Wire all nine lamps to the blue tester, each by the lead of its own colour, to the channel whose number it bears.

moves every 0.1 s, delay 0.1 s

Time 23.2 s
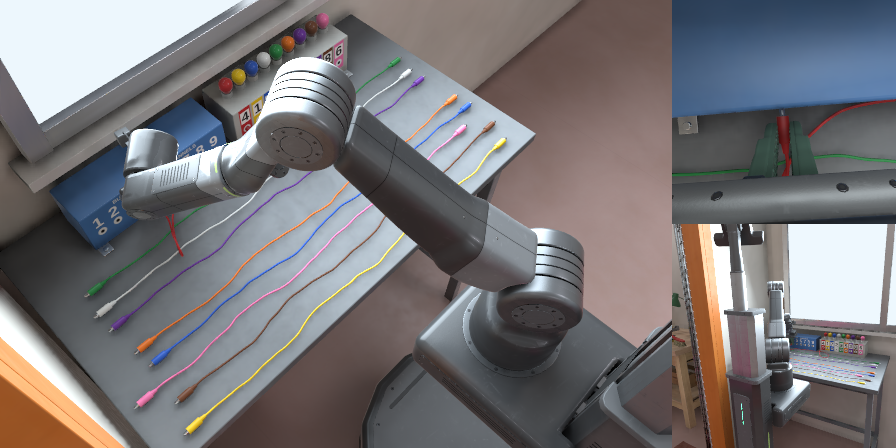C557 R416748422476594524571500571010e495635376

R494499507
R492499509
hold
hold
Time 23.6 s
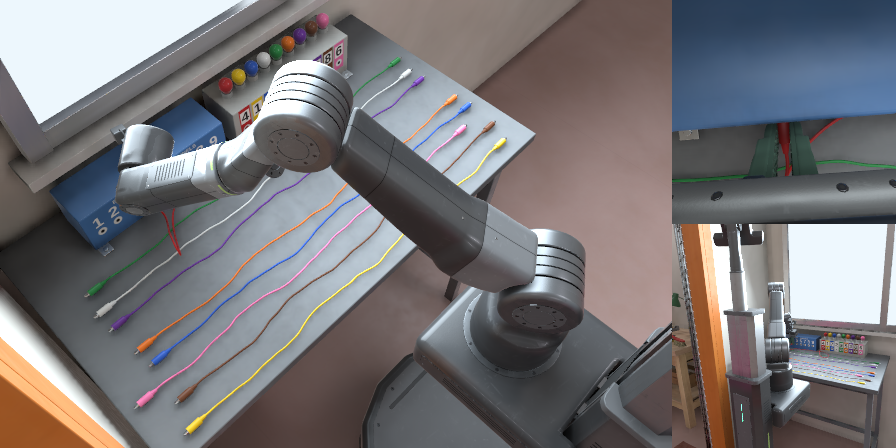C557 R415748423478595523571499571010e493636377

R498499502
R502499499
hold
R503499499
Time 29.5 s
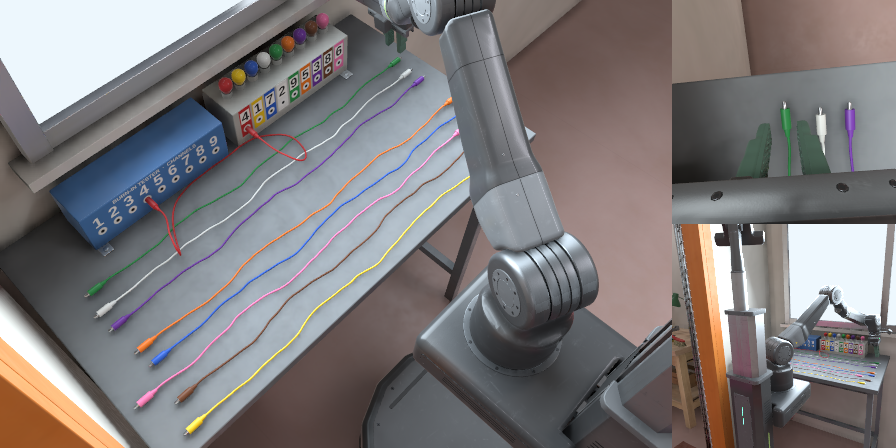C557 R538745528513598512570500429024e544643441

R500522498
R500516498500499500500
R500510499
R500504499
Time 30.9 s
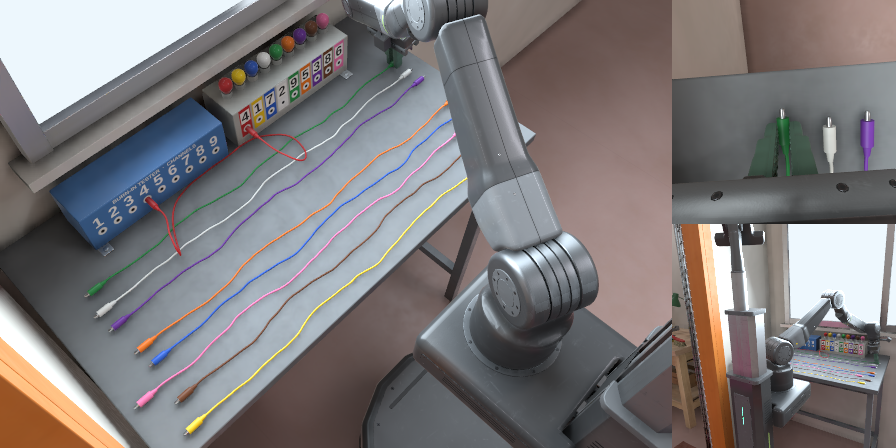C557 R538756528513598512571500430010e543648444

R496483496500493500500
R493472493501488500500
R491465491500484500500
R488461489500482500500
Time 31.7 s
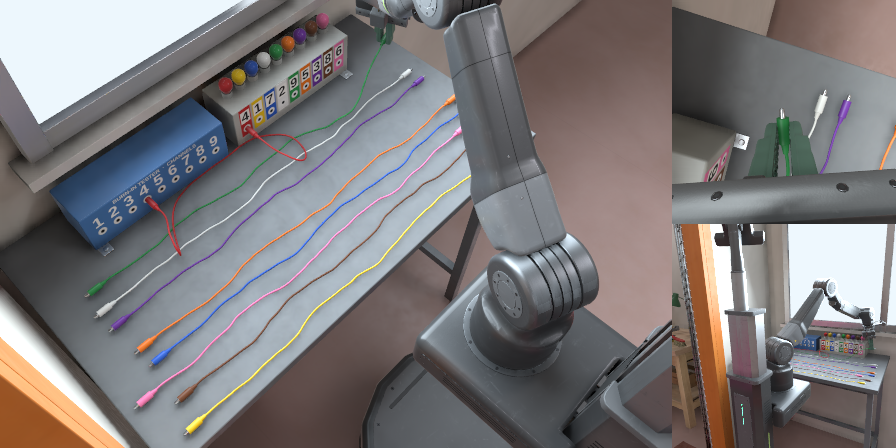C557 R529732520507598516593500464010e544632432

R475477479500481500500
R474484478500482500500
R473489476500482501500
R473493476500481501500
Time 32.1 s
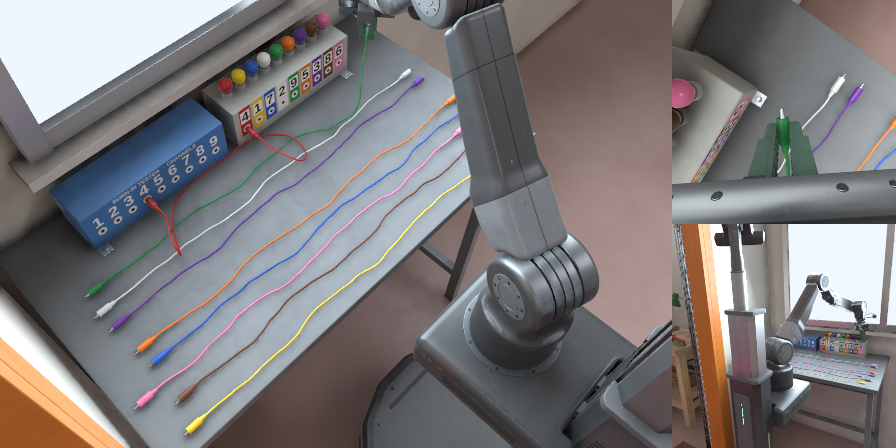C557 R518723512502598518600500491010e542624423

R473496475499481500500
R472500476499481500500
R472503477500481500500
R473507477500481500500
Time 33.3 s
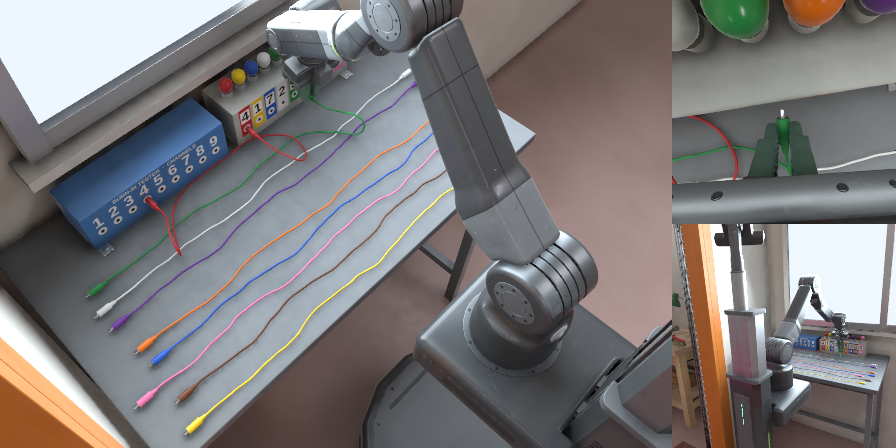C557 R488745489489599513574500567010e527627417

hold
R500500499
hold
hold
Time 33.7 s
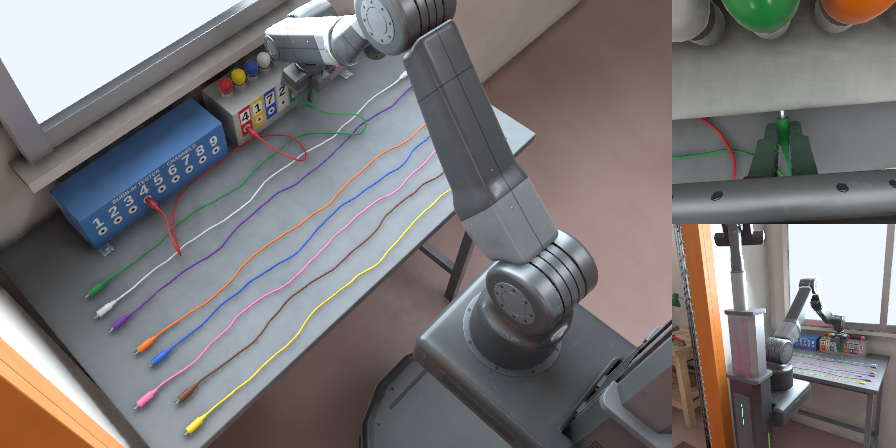C557 R487748489488599512571500570010e525630418

hold
hold
R501500500
hold
R501499500
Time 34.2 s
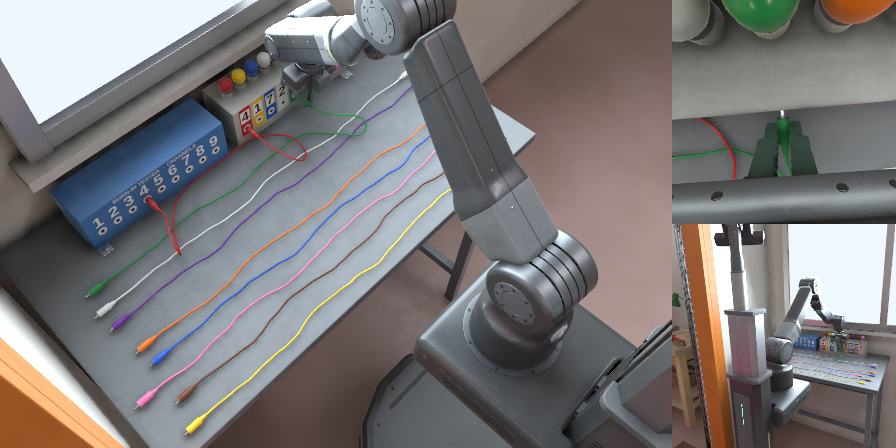C557 R487748489488599512571500570010e525630418

hold
hold
hold
hold
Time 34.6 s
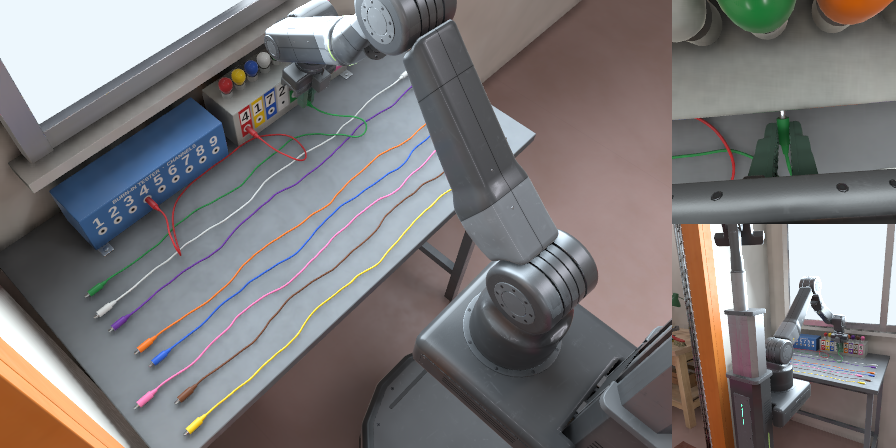C557 R487748489488599512571500570010e525630418

hold
R499500501
R497500503500499501500
R495499504
R495499504
R495499504
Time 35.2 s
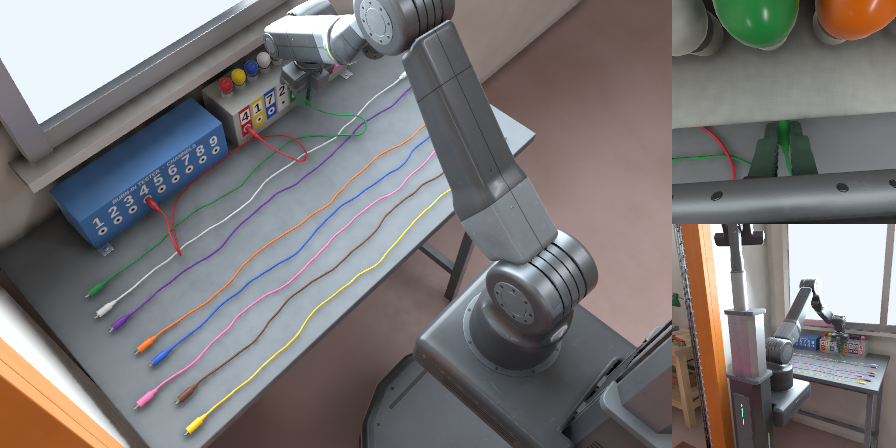C557 R486748490487598512570500571010e525631419

R495499505
R493499507
R492499508
R493499507
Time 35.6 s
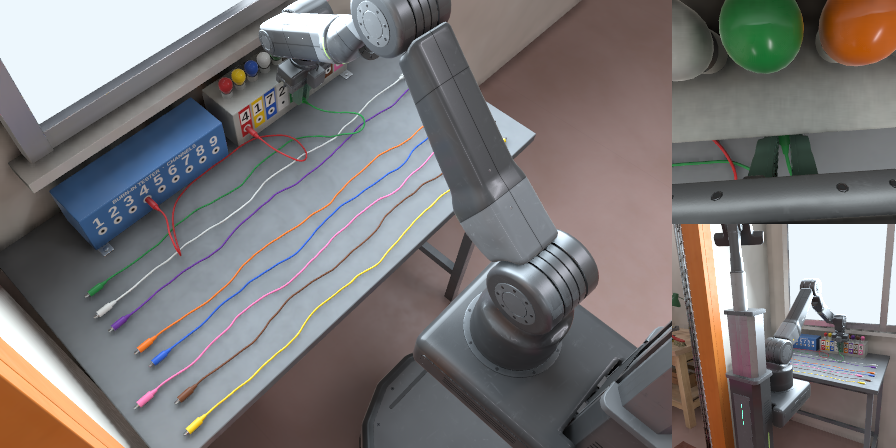C557 R484748492488599511570500571010e524633420

hold
hold
R499499502
R502499499
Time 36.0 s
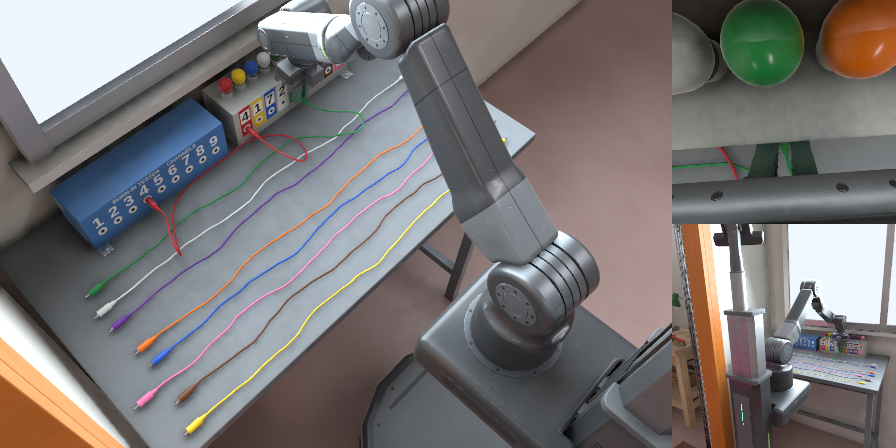C557 R484748492489599511570500571010e523633421

R502499498
R502499498
hold
hold
R502499498500500500514
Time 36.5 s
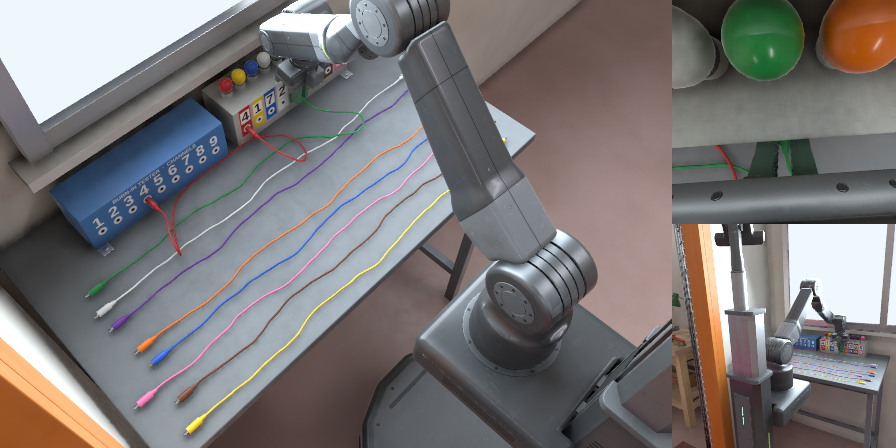C557 R484748492487598512570500571010e524632420

hold
hold
hold
hold
hold
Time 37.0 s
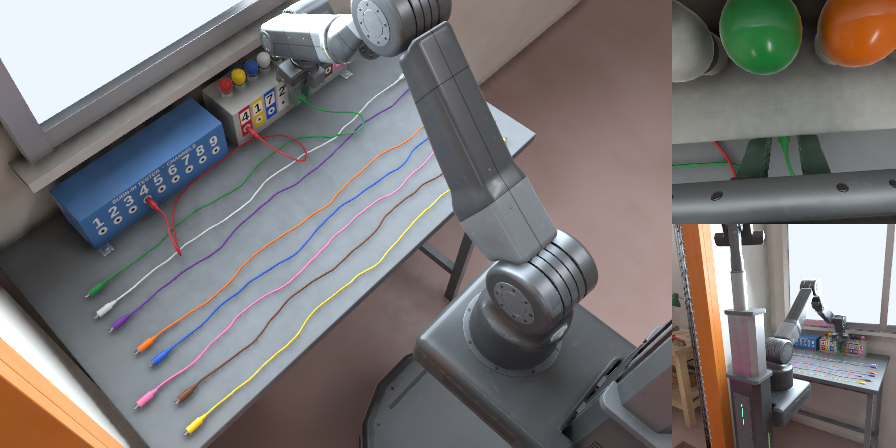C557 R484748492487598512570500571024e524632420

R500494497500498499500
R499485491500494500500
R494479482500490500500
R486477473500487500500
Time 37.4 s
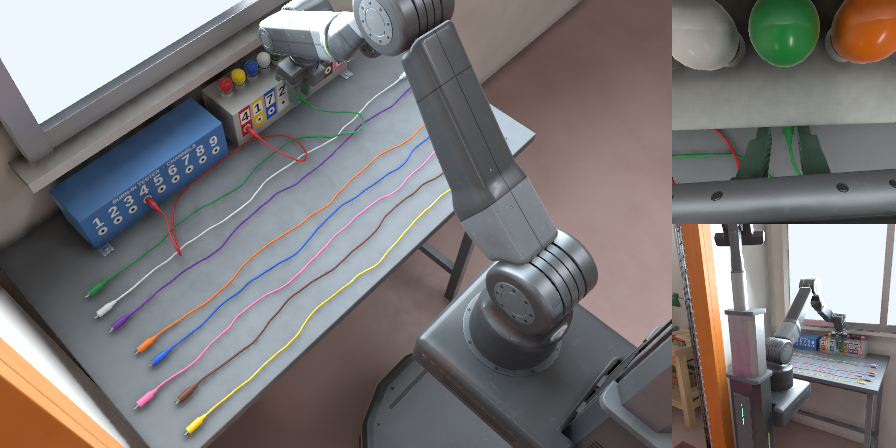C557 R484744489487598511566500575024e525630418

R478481465500484500500
R472486460500483500500
R468491457500484500500
R467495456500484500500
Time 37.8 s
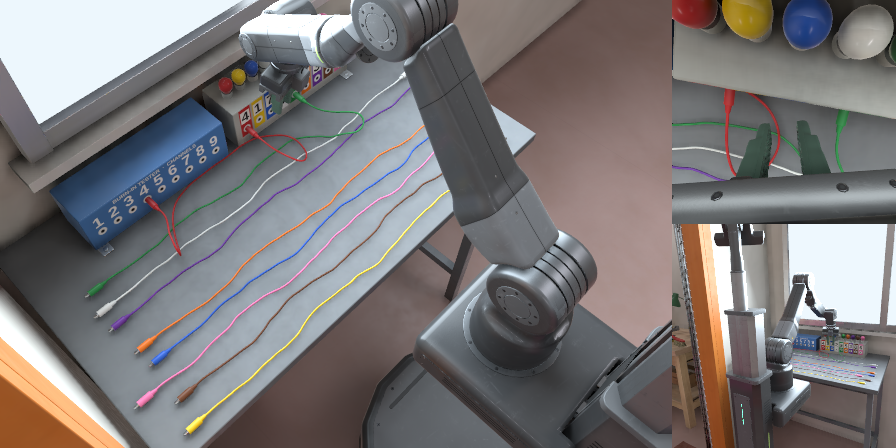C557 R473737474485598508547500588024e524624409

R466497456500484500500
R466499456500484500500
R466501456499484500500
R466501457499484501500
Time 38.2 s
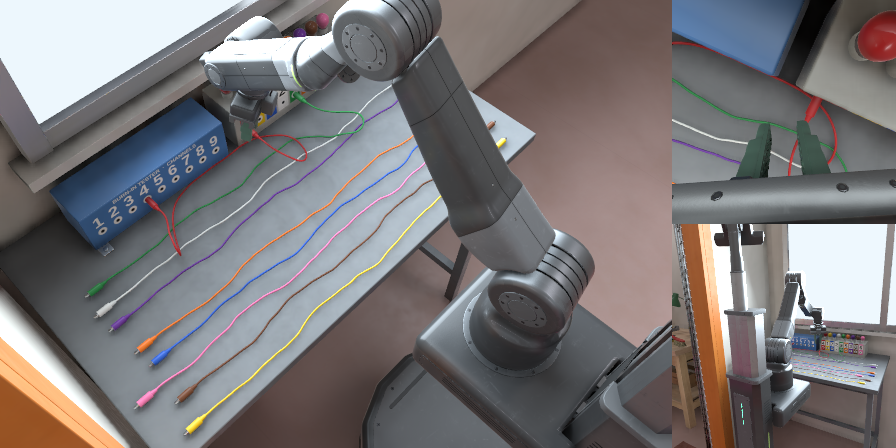C557 R456736453484599504522500598024e517622397

R465501458500484501500
R465500458500483500500
R465500457500483500500
R465500457500484500500
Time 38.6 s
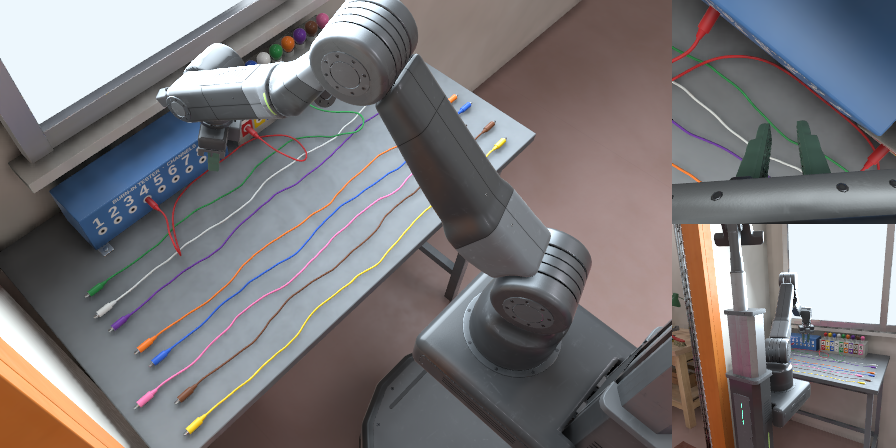C557 R443737438483599500501500600024e511623391

R465499458500484501500
R466500458499484500500
R466500458499484500500
R465500458500484501500
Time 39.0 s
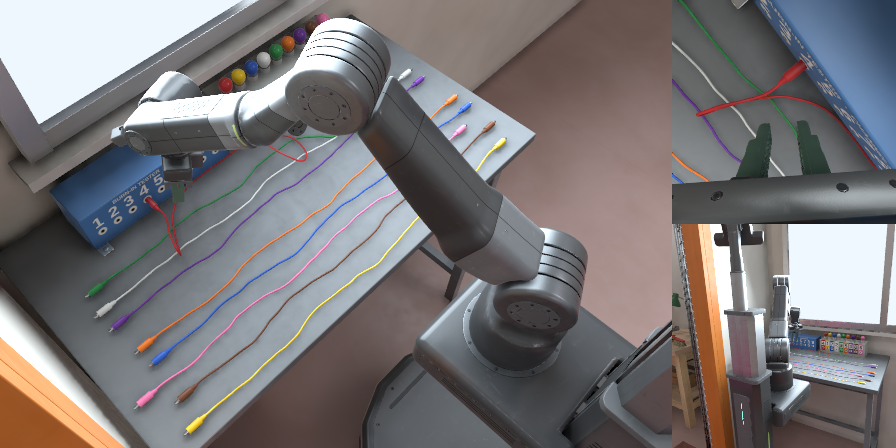C557 R427737420484599496477500597024e504627383

R465500458500484501500
R465501458500484500500
R465503458499484500500
R466505459499484501500
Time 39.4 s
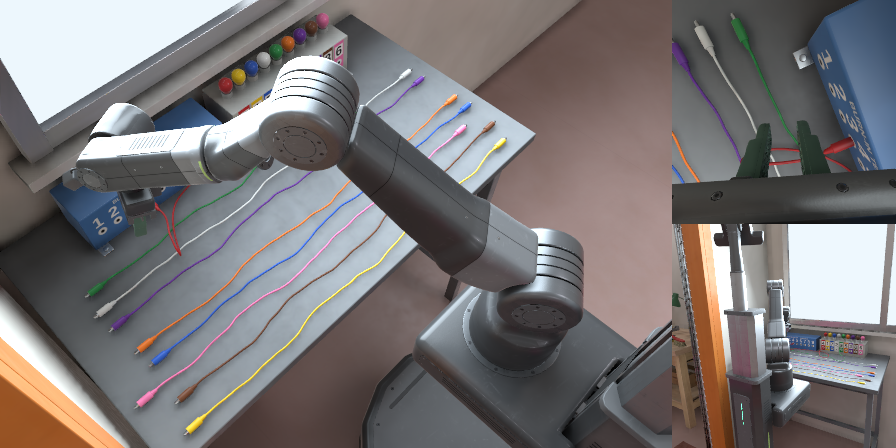C557 R412738402485599493454500589024e496633375

R469507462500484501500
R472509465500484501500
R477510472500485500500
R484508480500489500500
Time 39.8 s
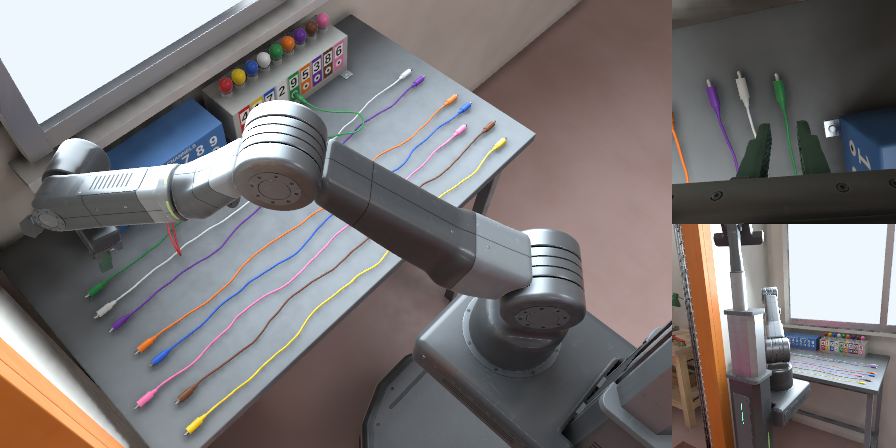C557 R398742386487599489435500576024e487643367

R491505489500493501500
R497501495
hold
hold
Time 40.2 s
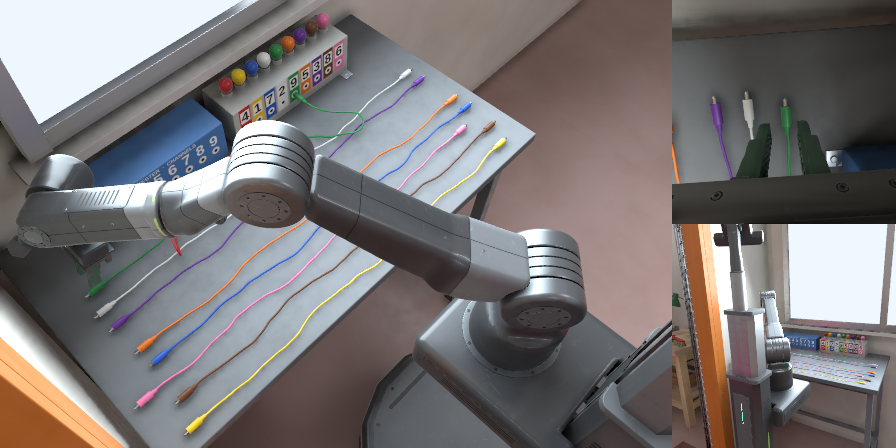C557 R394744381488599488428500569024e483648365

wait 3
R501499501
hold
hold
R502498500
hold
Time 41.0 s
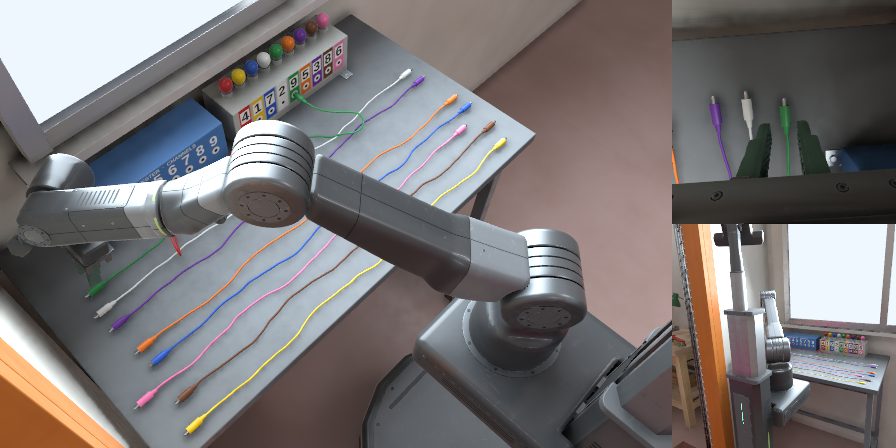C557 R394744382488598488428500570024e483649365

R501504500
R499516499500501500500
R499523499
R500523499500501500500
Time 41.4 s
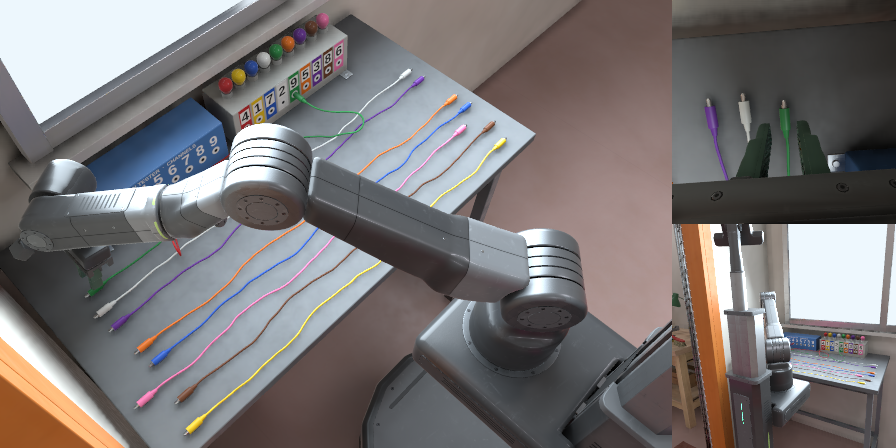C557 R394749382488599488429500570024e482650365

R501518500
R501513500
R501507500
hold
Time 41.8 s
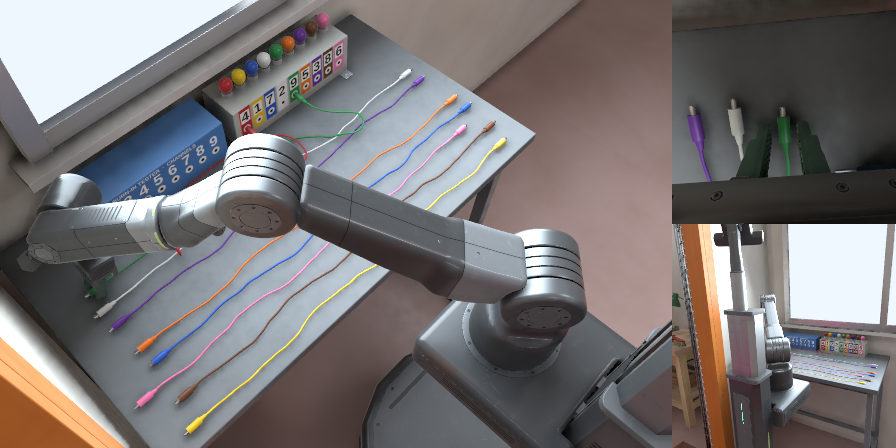C557 R393756381488599488429500571024e480655365

hold
hold
R501499500500500500476
hold
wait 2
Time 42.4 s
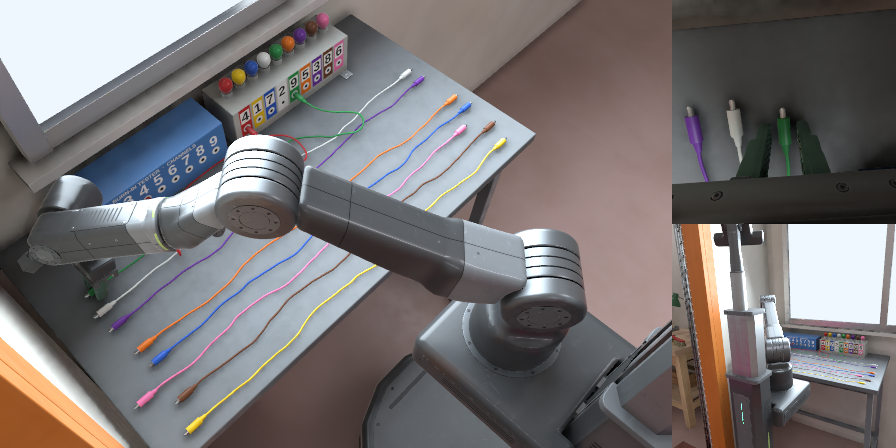C557 R393757381488599488429500571024e480655365

hold
hold
R503496502500503500500
R506491505500507500500
R511486509500512500500
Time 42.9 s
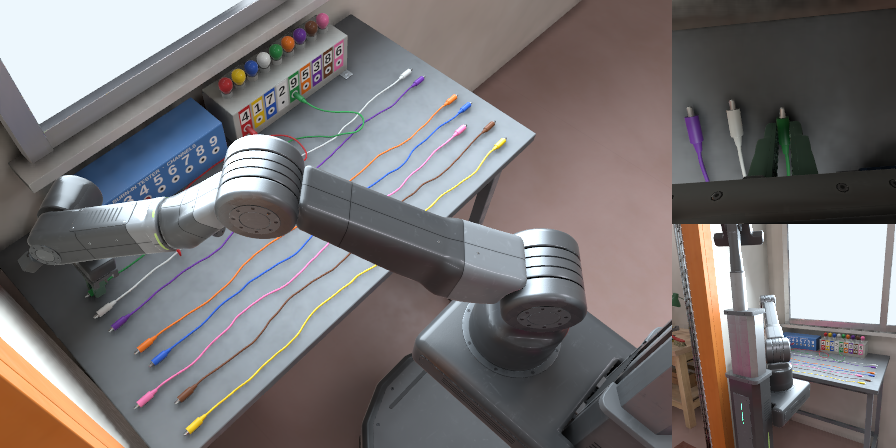C557 R394756382488599488430500572010e480655365

R514483513500516500500
R517480517500518500500
R519479520500519500500
R522479523500519500500
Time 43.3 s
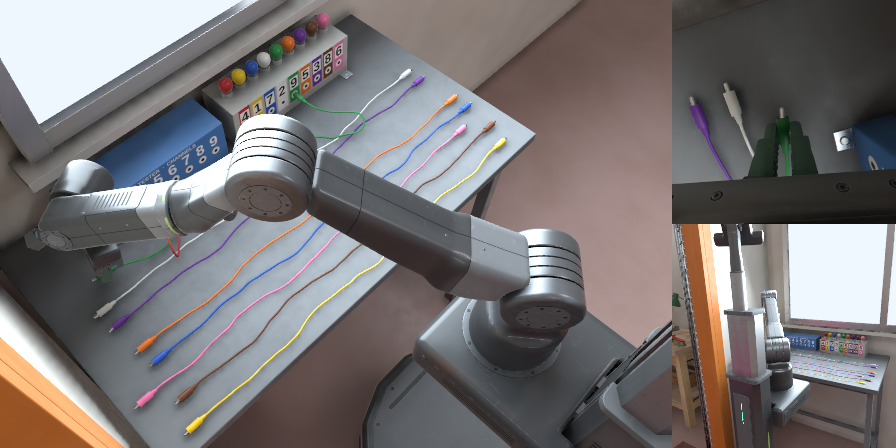C557 R399750387485599491447500585010e485646367

R524479526500519500500
R526480529500519500500
R529483532500519500500
R530486534500519500500
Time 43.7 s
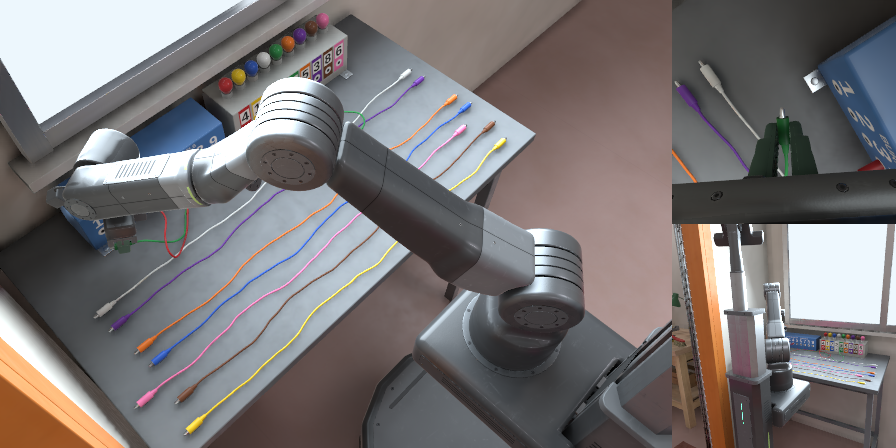C557 R409741398483598495474500596010e493636371

R531489537500519499500
R532491538500519499500
R532493538500518500500
R532495538501518500500
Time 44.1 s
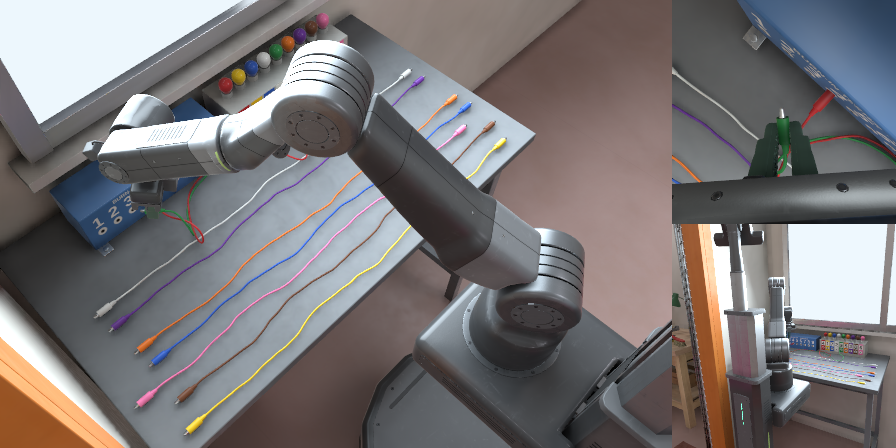C557 R423736415483599500505501600010e503627379

R531497539501519500500
R530498538500519500500
R529500536500519500500
R527504534500519500500
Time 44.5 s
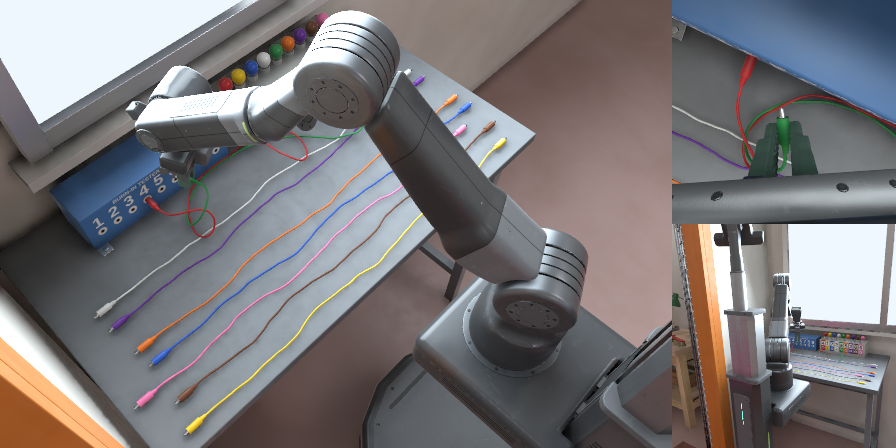C557 R435736430483598505529500596010e507624384

R524508532501519500500
R520514528501519500500
R517520524500519500500
R513522519500517500500
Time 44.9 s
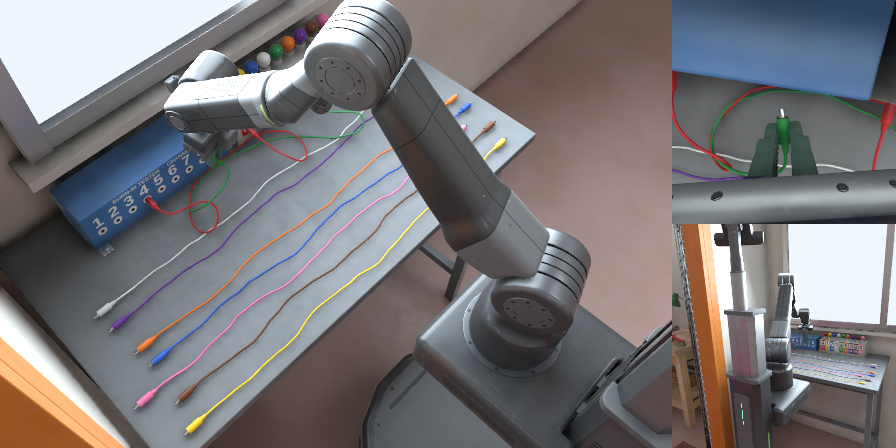C557 R445739443485598510555500584010e509625391

R508520513500513500500
R504514508501508500500
hold
hold
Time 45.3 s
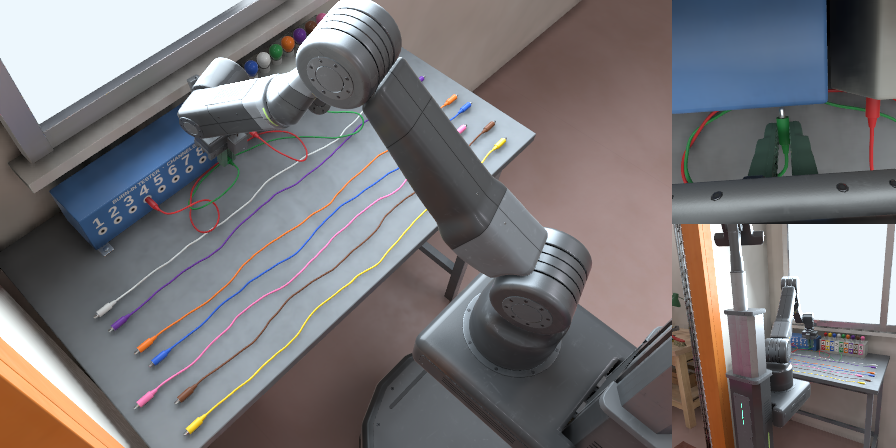C557 R448748450488598512570500571010e507629395

hold
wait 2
R500500499
hold
hold
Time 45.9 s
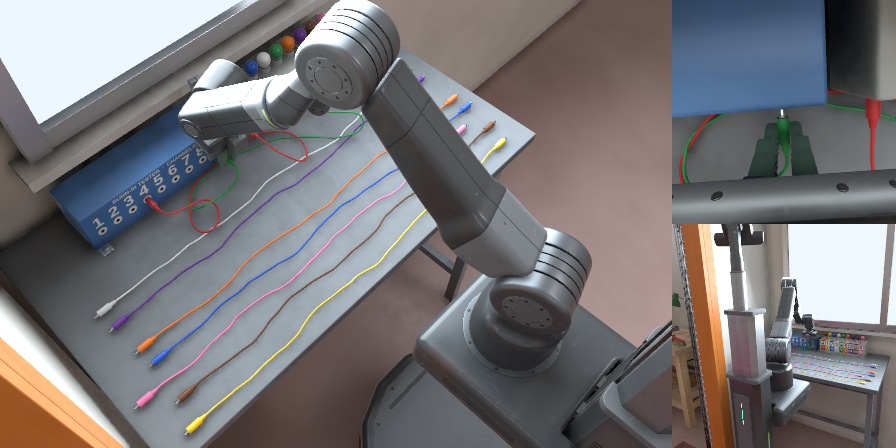C557 R448748450488598513571500571010e507629395

hold
R500499502
R498498504
R496499505
R495499505
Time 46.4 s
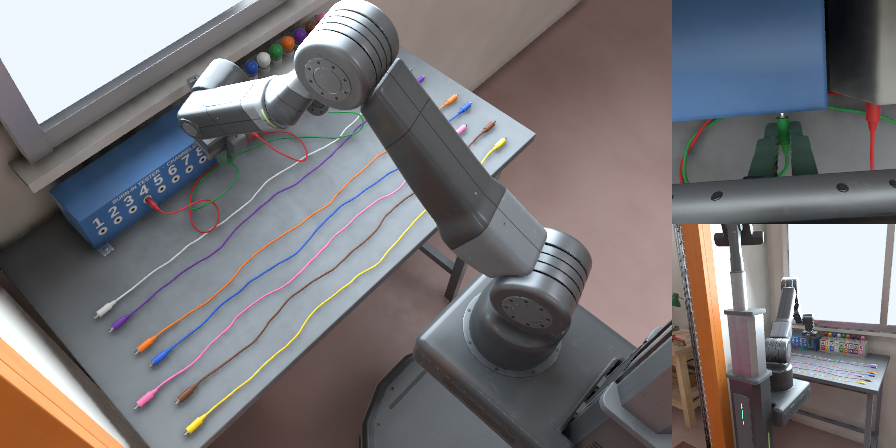C557 R447748451488598513571500571010e506630396

R496499505
R495499505
R493499507
R492499509
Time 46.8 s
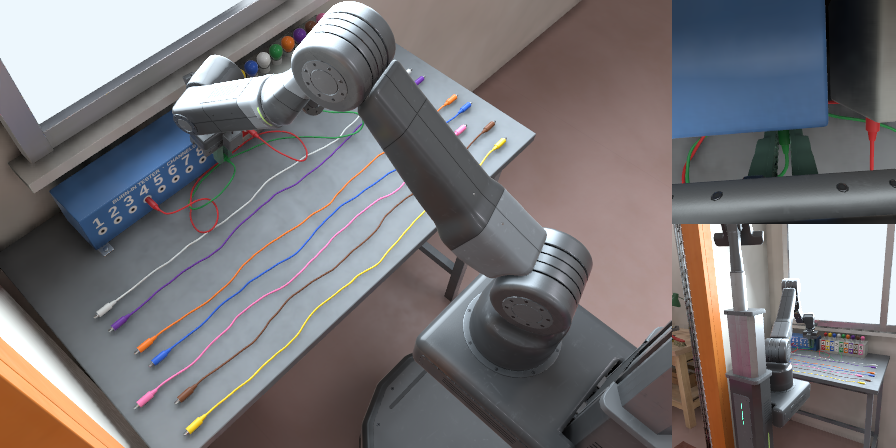C557 R446748452489599512571500571010e505632397

R492499508
hold
hold
R499499502
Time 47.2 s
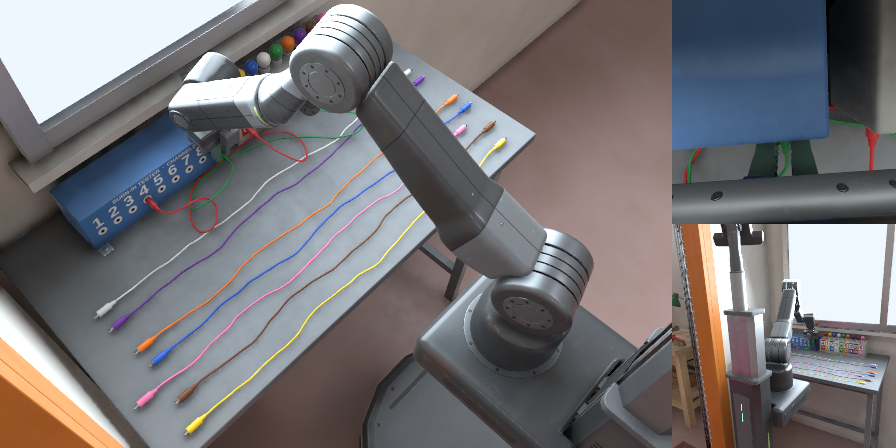C557 R445748453489599511571500571010e504633397

R502499499
hold
hold
R502499499
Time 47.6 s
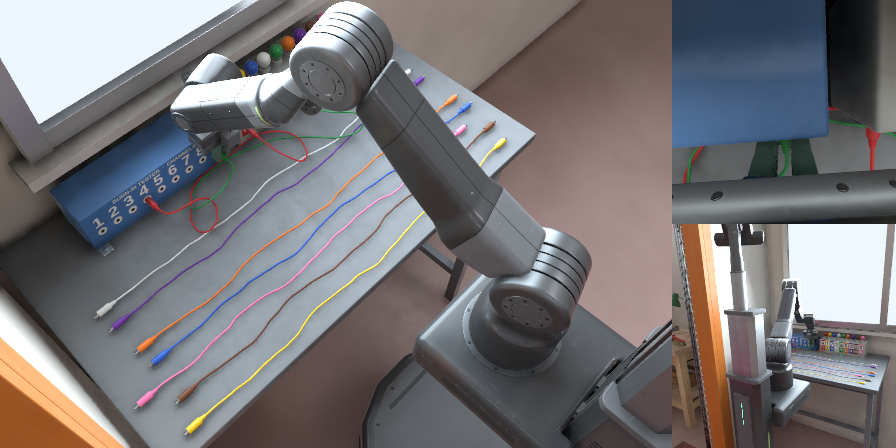C557 R445748453488598512571500571010e505632397

hold
R502499499500500500514
hold
hold
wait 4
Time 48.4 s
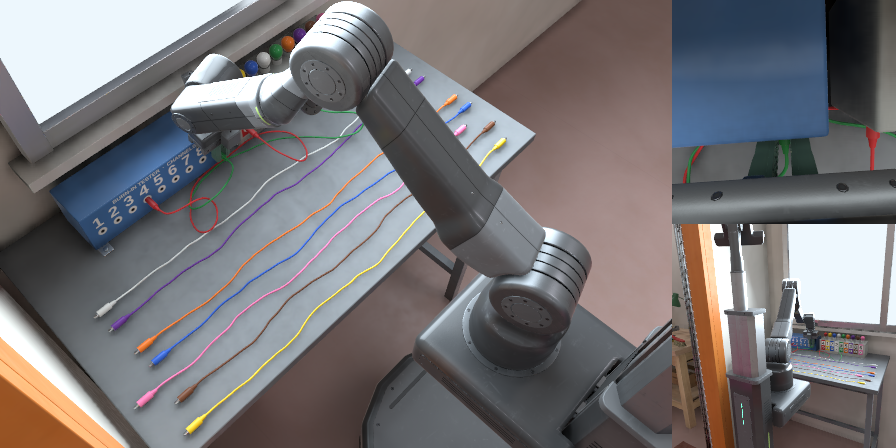C557 R445748453488598512571500571024e505632397

hold
R501498499
R500491495500496500500
R499482489500491500500
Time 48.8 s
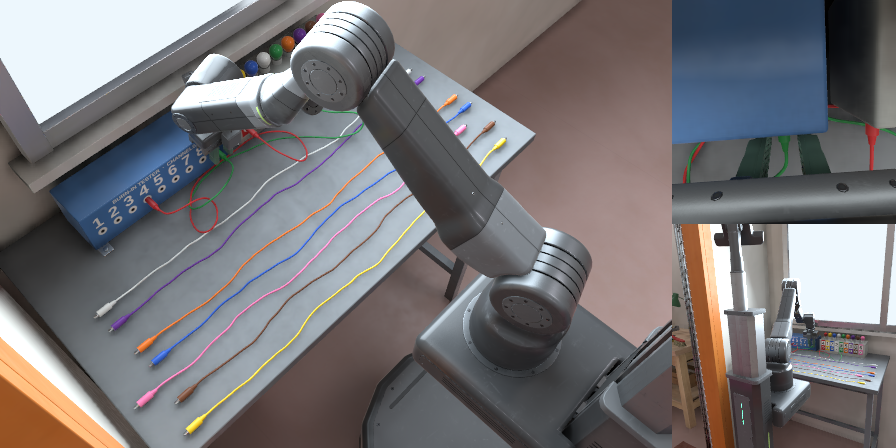C557 R445748452488598512570500571024e505632397

R496477482500486500500
R493477477500482500500
R489482473500481500500
R486487469499481500500
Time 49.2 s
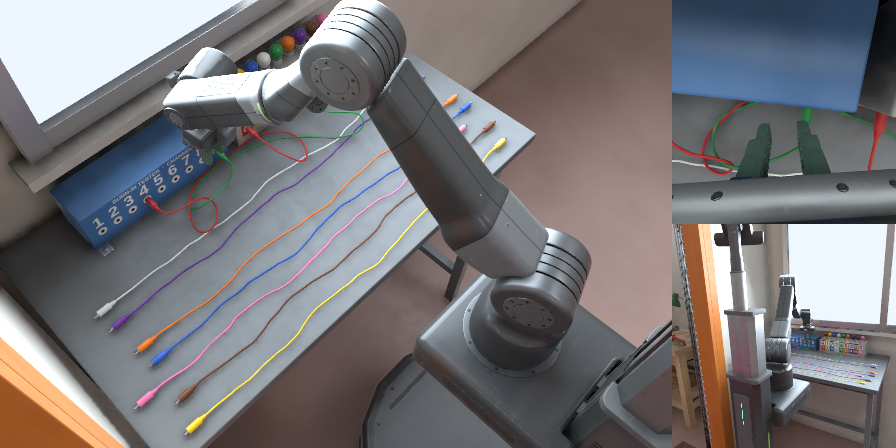C557 R442739444485598510553500585024e508626392

R484492466499481500500
R482495464500481500500
R480498462500481500500
R479499460500481500500
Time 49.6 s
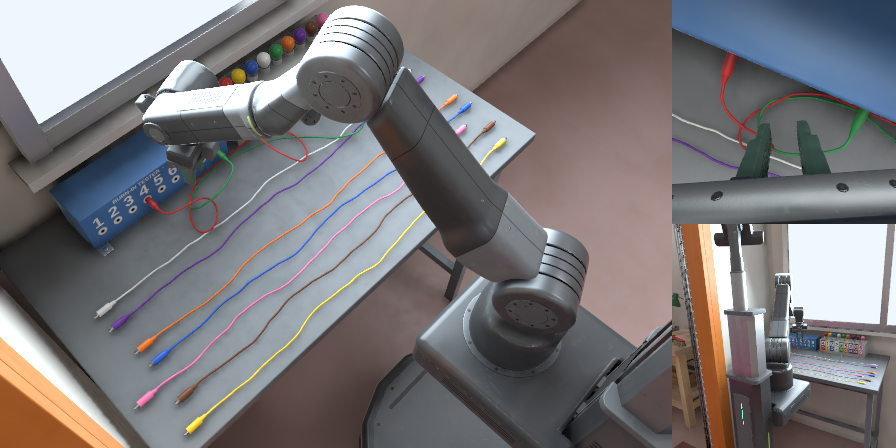C557 R435736430484599505527500596024e507624385

R478501458500482500500
R477501457499482501500
R477501458499481501500
R477500458500481500500
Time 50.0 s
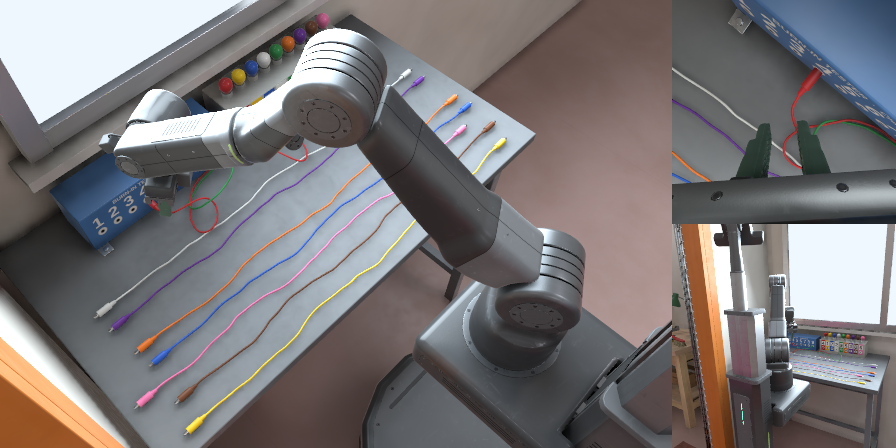C557 R424737412483598500499500600024e503626377

R477501458500481500500
R477502459500481500500
R478503461500481500500
R479504463499481501500
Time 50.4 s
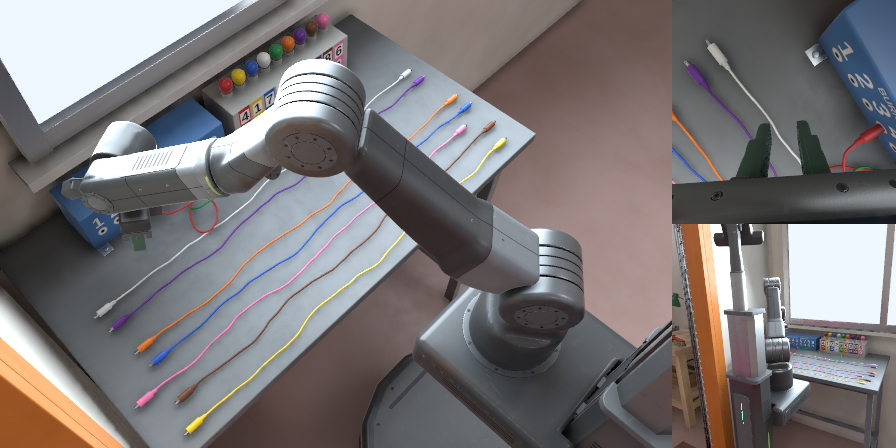C557 R414737394484599495471500596024e498629370

R481505465499481501500
R482507467500482500500
R484508471500482500500
R486509475500482500500
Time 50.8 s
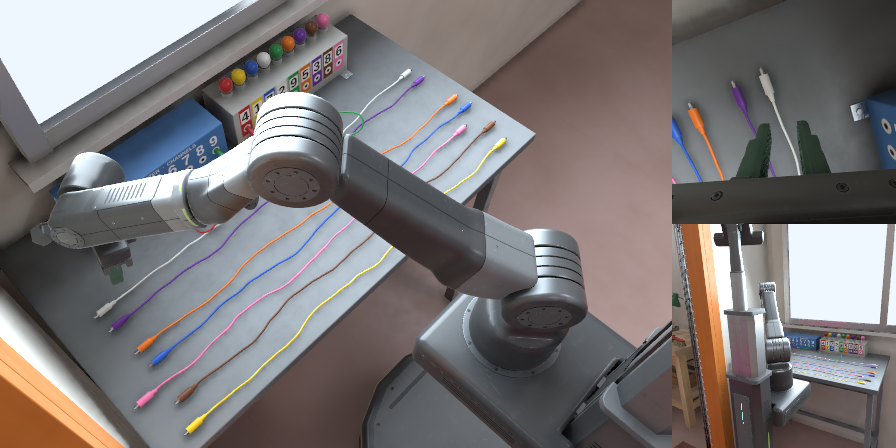C557 R404741378486599490443500582024e490637362

R489507480499485501500
R492505485499489501500
R497502492
R500500497500498500500
